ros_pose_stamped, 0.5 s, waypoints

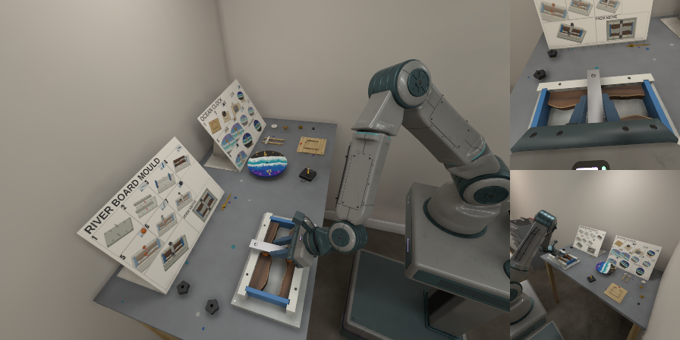R 530 337 80, 77 9 -63, 12 -99 0, 27. Base. Camera 384 656 704, 38 -65 -66, -90 -43 -9
pose: {position: {x: 0.5300, y: 0.3374, z: 0.0801}, orientation: {x: -0.901, y: -0.054, z: -0.429, w: 0.027}}
gripper: {position: 0.0273}
base: {forward: 0.0000, left: 0.0000, turn_left: 0.000}

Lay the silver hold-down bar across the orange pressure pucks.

pose: {position: {x: 0.5301, y: 0.3376, z: 0.0680}, orientation: {x: -0.901, y: -0.054, z: -0.430, w: 0.027}}
gripper: {position: 0.0005}
